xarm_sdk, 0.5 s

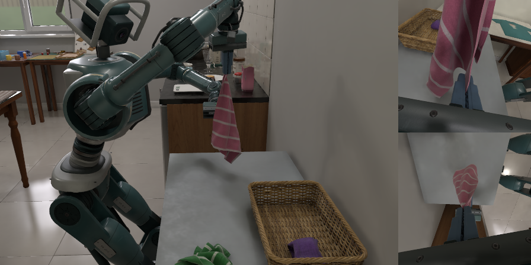R 421 -1 1173, 0 18 -98, -96 -26 -5, 2. L 401 72 942, -1 -89 -46, -100 1 0, 2. Base. Camera 318 -1151 1395, 1 93 -36, 100 -1 -1
right.set_servo_cartesian([421.5, -0.6, 1173.0, -177.0, 9.8, -74.4])
right.set_gripper_position(13)
left.set_servo_cartesian([401.3, 72.4, 942.1, 179.6, -62.5, -90.2])
left.set_gripper_position(15)
base.move(0.0, 0.0, 0.0)

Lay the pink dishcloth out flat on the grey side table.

right.set_servo_cartesian([453.0, -19.2, 1159.8, -177.2, 12.9, -76.7])
right.set_gripper_position(0)
left.set_servo_cartesian([430.5, 85.2, 954.6, 180.9, -52.9, -91.4])
left.set_gripper_position(0)
base.move(0.1, 0.0, 0.0)
